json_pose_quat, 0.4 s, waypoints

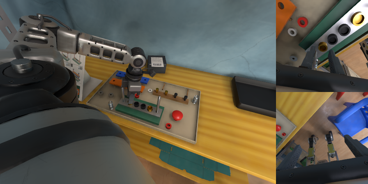R 393 -91 332, 0 0 -100, 0 -100 0, 110. L 302 413 73, -16 7 -98, -45 -89 1, 34. Base. Head 53 45. Camera 89 65 513, 43 57 -70, 80 -60 0
{"right": {"position": [0.393, -0.091, 0.332], "rotation": [0.000, -1.000, 0.000, 0.000], "gripper": 0.110}, "left": {"position": [0.302, 0.413, 0.073], "rotation": [0.016, -0.969, 0.233, 0.085], "gripper": 0.034}, "base": [0.000, 0.000, 0.000], "head": [0.927, 0.778]}

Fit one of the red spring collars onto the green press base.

{"left": {"position": [0.332, 0.426, 0.085], "rotation": [-0.002, -0.986, 0.096, 0.137]}}
